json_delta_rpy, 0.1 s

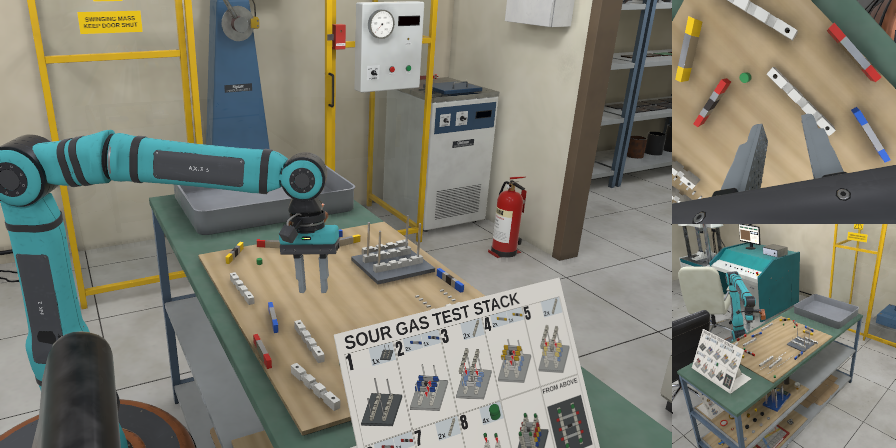R 586 161 155, 13 -11 -99, -97 -24 -10, 34. Base. Camera 1065 -829 758, -37 84 -39, 92 40 1

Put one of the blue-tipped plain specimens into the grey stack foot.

{"arm": {"position": {"x": -19.8, "y": 8.4, "z": -9.3}, "rotation": {"roll": 0.8, "pitch": 1.3, "yaw": 3.7}}}
